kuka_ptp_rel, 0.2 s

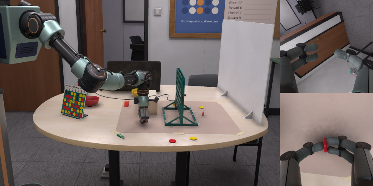R joints 0 49 82 50 -85 128, 408 -537 13, -1 0 -100, -70 -71 0, 4, tips 0 -13 130, 12 8 131, -12 9 131. L joints 40 33 118 1 -100 -1, 603 461 488, 76 50 -42, -57 19 -80, 32, tips 0 25 130, 12 -24 131, -12 -24 131. Torso joints 698. Base. Camera -770 -1266 570, 81 51 -28, 54 -84 0

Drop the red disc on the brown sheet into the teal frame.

R: GRIP(0.0)
R: SET_thumb({thumb_x 0.0, thumb_y 2.9, thumb_z -3.0})
R: SET_index({index_x 0.0, index_y -2.6, index_z -2.1})
R: SET_middle({middle_x 0.0, middle_y -2.1, middle_z -2.3})
